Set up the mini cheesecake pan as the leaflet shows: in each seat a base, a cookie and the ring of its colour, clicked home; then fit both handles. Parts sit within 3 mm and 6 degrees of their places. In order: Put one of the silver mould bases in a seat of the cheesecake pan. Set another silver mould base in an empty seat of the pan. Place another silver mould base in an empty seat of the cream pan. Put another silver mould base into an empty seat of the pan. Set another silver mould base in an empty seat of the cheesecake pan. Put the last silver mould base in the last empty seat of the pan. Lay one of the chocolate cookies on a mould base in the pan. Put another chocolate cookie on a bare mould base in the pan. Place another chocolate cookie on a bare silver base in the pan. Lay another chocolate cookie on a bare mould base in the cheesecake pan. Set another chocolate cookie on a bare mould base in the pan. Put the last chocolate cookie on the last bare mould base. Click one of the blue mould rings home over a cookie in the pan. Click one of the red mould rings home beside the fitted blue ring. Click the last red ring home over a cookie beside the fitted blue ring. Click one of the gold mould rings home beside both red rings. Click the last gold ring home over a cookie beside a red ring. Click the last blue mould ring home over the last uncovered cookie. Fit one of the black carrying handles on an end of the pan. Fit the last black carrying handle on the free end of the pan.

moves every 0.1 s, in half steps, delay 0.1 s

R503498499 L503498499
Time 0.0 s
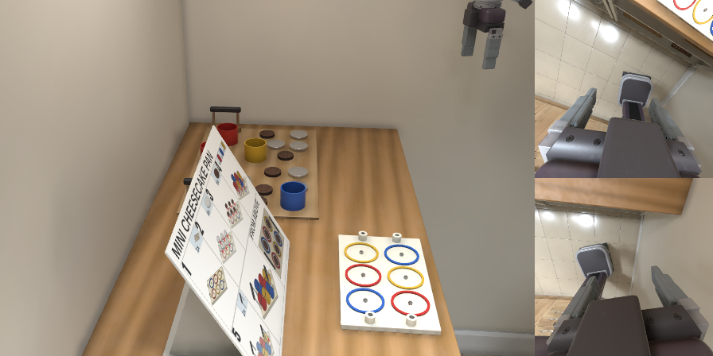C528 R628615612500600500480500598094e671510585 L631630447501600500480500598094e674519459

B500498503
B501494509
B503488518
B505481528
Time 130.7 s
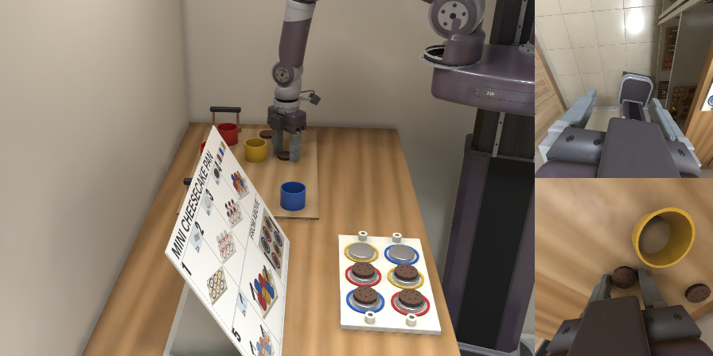C528 R513682617500600500430500572049e533558609 L666630457500600501405500532094e678519500

hold
R502498501500500500497
hold
R503498499500500500497
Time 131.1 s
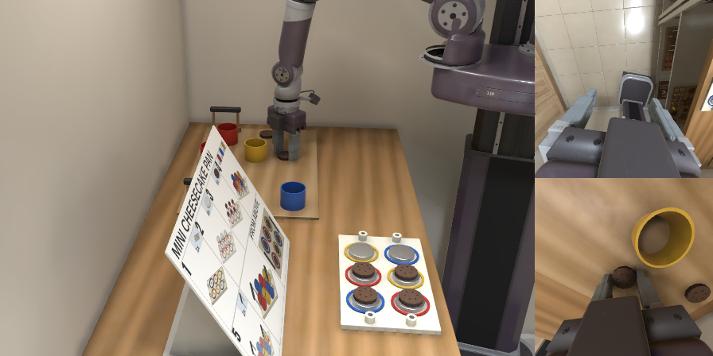C528 R513682618500600500430500572044e533558609 L666630457500600501405500532094e678519500

hold
R503498499500500500497
hold
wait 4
R502488501
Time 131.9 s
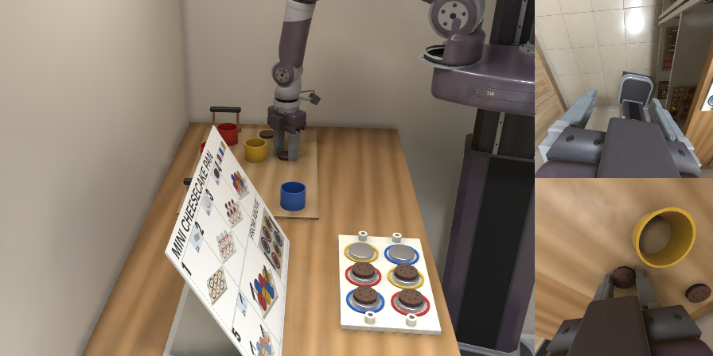C528 R514682617500600500430500572041e533558609 L666630457500600501405500532094e678519500

R504474498
R511466483
R524464463
R538472439
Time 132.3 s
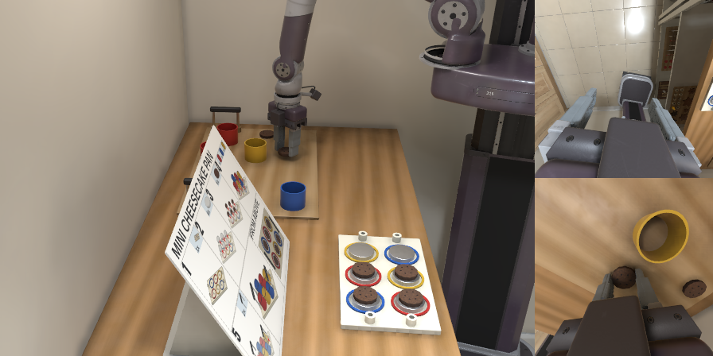C528 R514677616500600500430500572041e534554607 L666630457500600501405500532094e678519500

R549482418500500500500
R554492411
R555494409
R555496409e490492429 Le500502500
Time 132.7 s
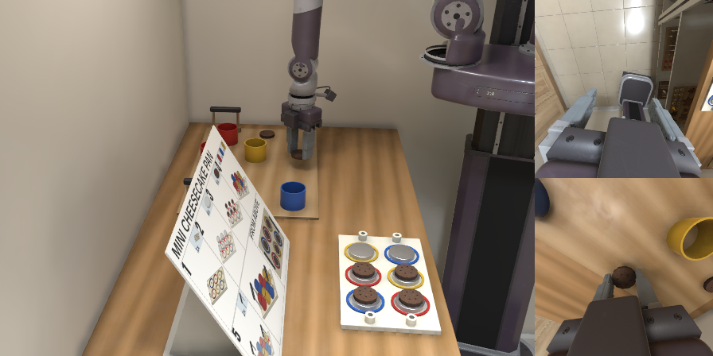C528 R523673600499600500430499572041e534547597 L666630457500600501405500532094e678519500

R555494409
R553494408
R553496408
R550496406
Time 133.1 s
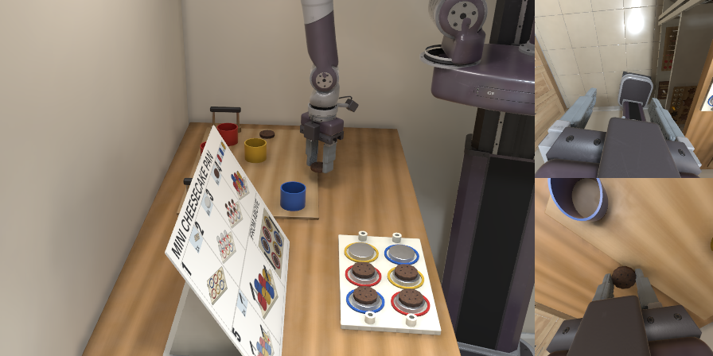C528 R534673581500600501430499572041e533546580 L666630457501600501405500532094e678519500

R542496403
R534496400
R526496398
R518496397
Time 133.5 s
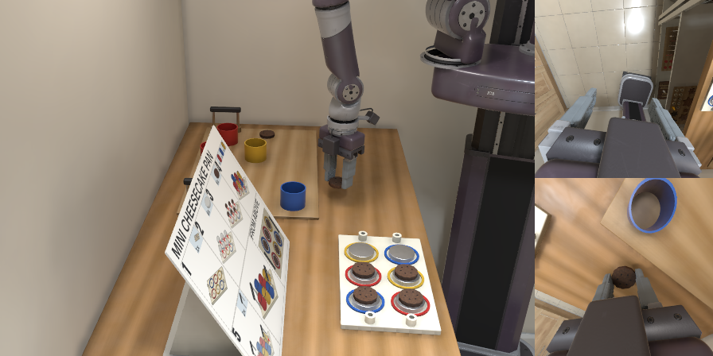C528 R542672560500600501430499572041e537545557 L666630457501600501405500532094e678519500

R513496396
R513496396
R511496395
R510498394
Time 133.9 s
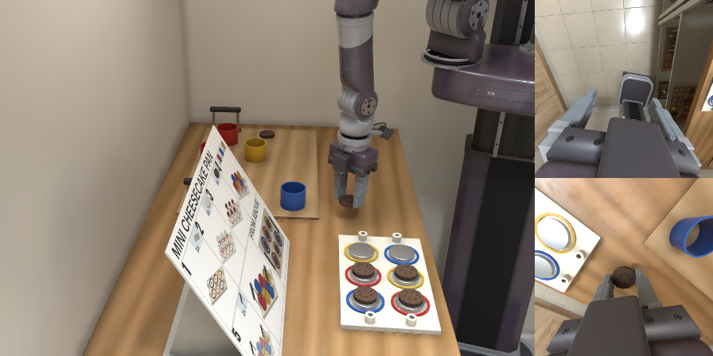C528 R545671538500600501430499572041e547544538 L666630457500600501405500532094e678519500

R509498396
R509500403
R506502411
R506510432
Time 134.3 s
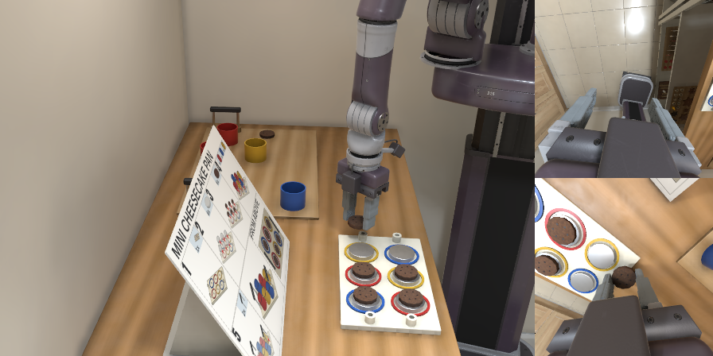C528 R547671516500600501430500572041e556546526 L666630457500600501405500532094e678519500

R504518457
R503518481
R502514494
hold
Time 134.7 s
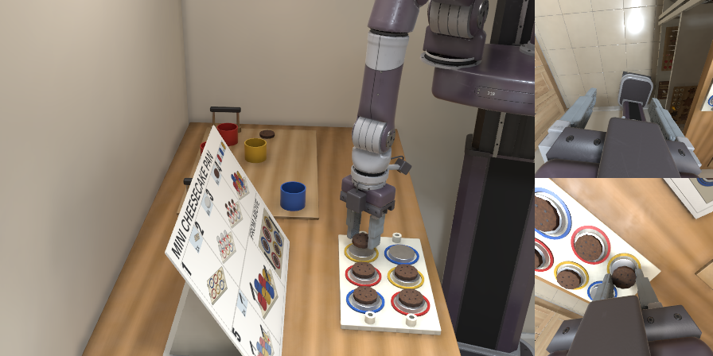C528 R548675506500600501430500572041e560550520 L666630457500600501405500532094e678519500

hold
hold
hold
hold
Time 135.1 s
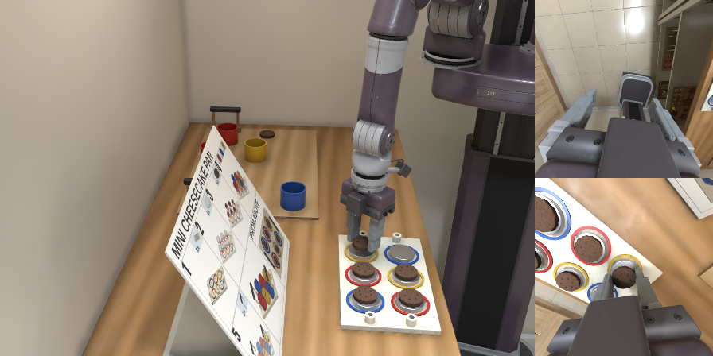C528 R548676505500600500430500572041e559551520 L666630457500600501405500532094e678519500

R499498502
hold
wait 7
R501506503
R501512506
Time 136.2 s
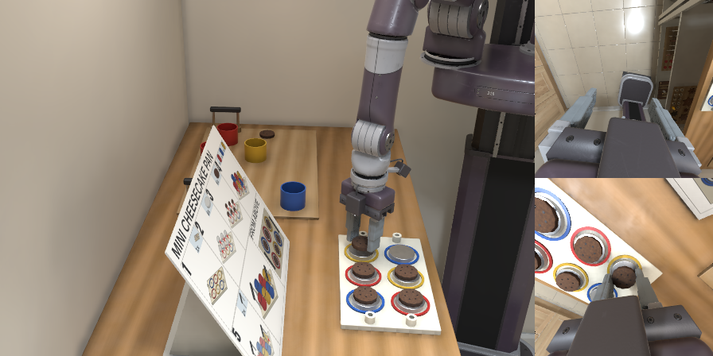C528 R548676505500600500430500572041e559551520 L666630457500600501405500532094e678519500

R501514506
R501510503
hold
R502500501
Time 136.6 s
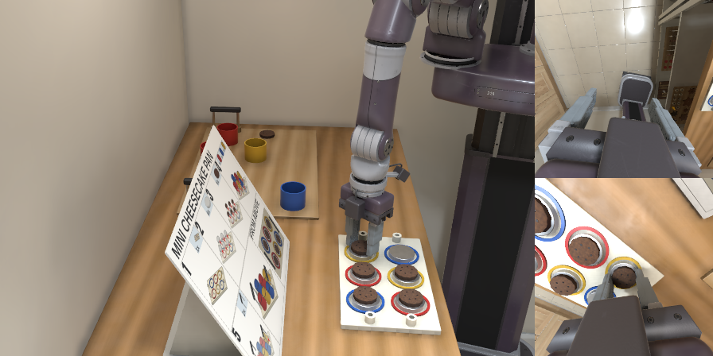C528 R548678506500600500430500572041e559553520 L666630457500600501405500532094e678519500

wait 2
R502500501500500500512
hold
R502498501
hold
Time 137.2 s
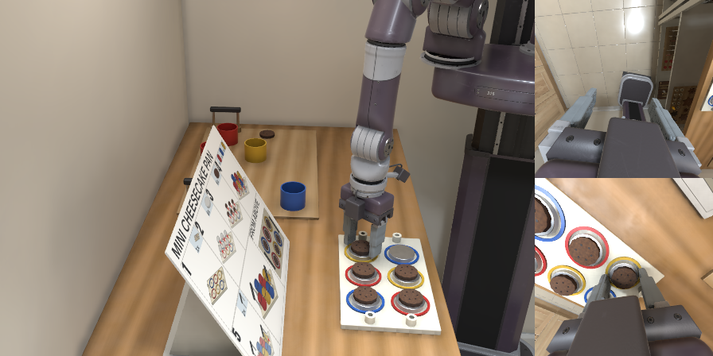C528 R548679506500600500430500572053e559554520 L666630457500600501405500532094e678519500

hold
R501498503
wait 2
R502490501
R501480503
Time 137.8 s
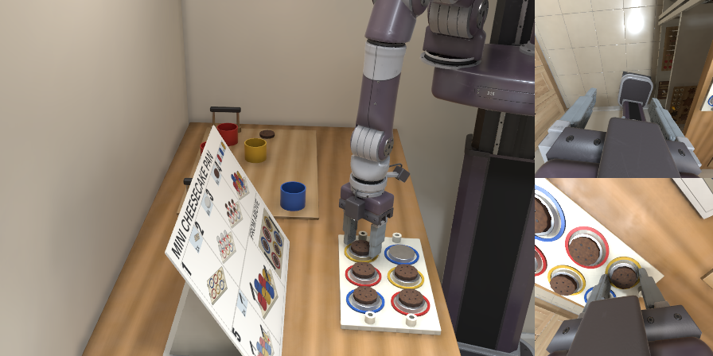C528 R548678506500600500430500572053e559553520 L666630457500600501405500532094e678519500

R497466515
R492456531
R482460560
R473474588
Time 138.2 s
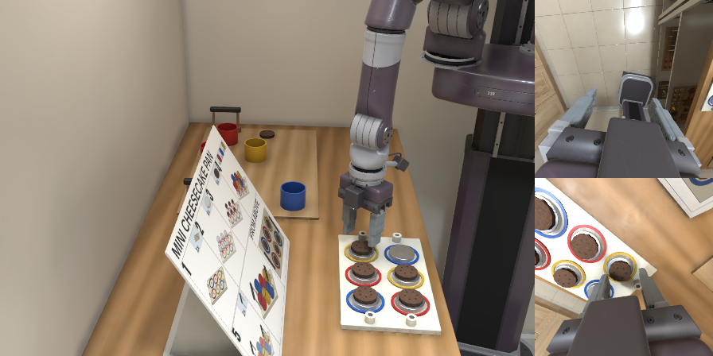C528 R547672509500600500430500572053e558547523 L666630457500600501405500532094e678519500

R467486601
R468494603
R468496603
R468496603e467496586 Le498502499
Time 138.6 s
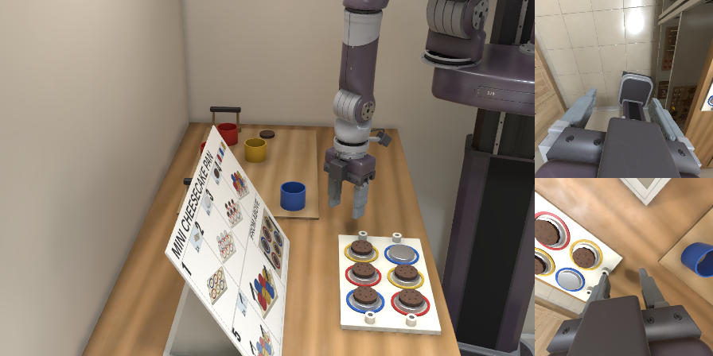C528 R541669529500600500430500572053e549542535 L666630457500600501405500532094e678519500

R466494602e479498594 Le500500500
R464494603
R464492603
R462494602
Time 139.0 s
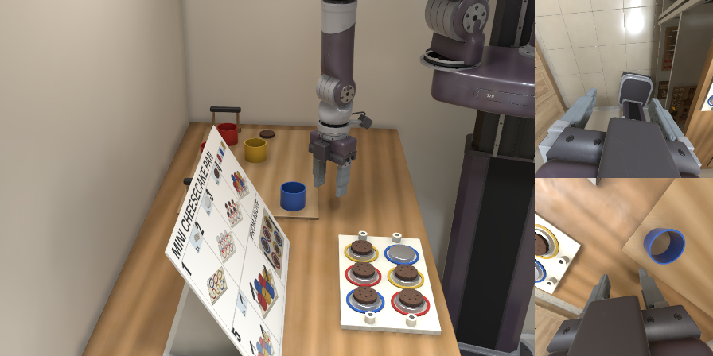C528 R534668551500600499430500572053e542542554 L666630457500600501405500532094e678519500

R460494601
R461492603
R461492603
R460494605
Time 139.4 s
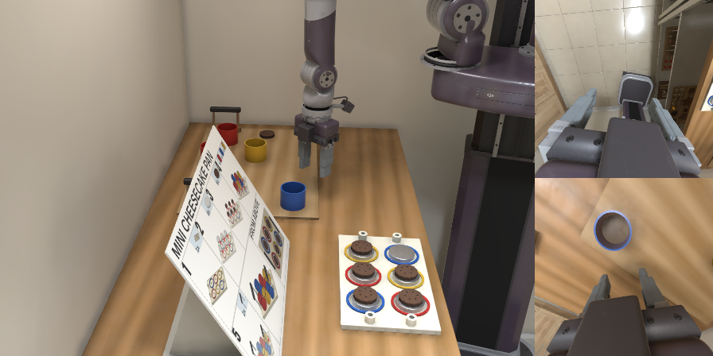C528 R527668573500600500430500572053e535541573 L666630457500600501405500532094e678519500

R460494605e492500585
R461492606e506502585
R460492605e512506580
R464494606e511510574
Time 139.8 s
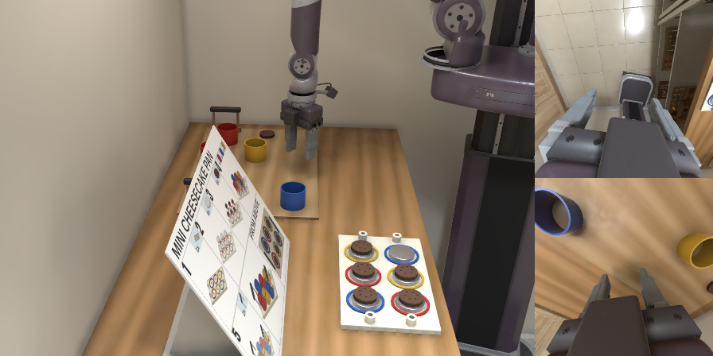C528 R520667594500600500430500572053e533541592 L666630457500600501405500532094e678519500

R466496607e512512570
R466496607e510518564
R466498607502500501500e512522563
R467496605e510526557
